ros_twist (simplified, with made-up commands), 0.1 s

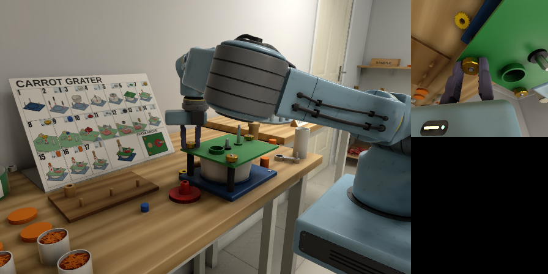R 486 179 107, 0 0 -100, -63 -78 0, 25. Camera -3 691 328, 64 -72 -28, -75 -67 2

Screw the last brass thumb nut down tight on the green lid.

twist: {linear: {x: -0.006, y: 0.009, z: 0.000}, angular: {x: 0.05, y: -0.02, z: -1.00}}
gripper: {position: 0.017}
